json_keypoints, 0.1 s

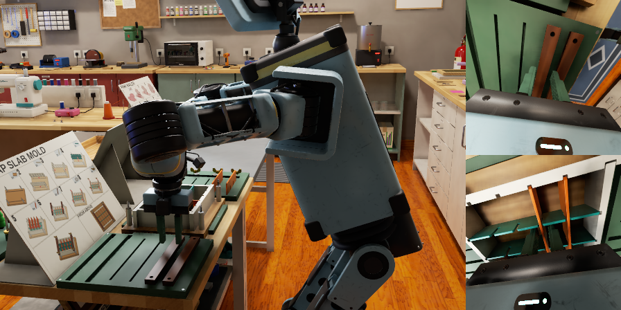R 413 -8 39, 0 0 -100, 0 100 0, 20. L 352 229 41, 0 0 -100, -100 -1 0, 30. Base. Camera -27 1306 555, 19 -95 -26, -98 -19 -2
{"right": {"points": [413.3, -7.7, 159.0, 413.4, -27.7, 39.0, 413.3, 12.2, 39.0]}, "left": {"points": [352.5, 229.1, 160.8, 327.5, 229.2, 40.8, 377.5, 229.4, 40.8]}, "base": [0.0, 0.0, 0.000]}

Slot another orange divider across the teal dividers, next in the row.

{"right": {"points": [413.1, -7.8, 159.5, 413.3, -27.7, 39.5, 413.3, 12.2, 39.5]}, "left": {"points": [352.3, 228.9, 160.8, 327.3, 229.0, 40.8, 377.3, 229.3, 40.8]}}
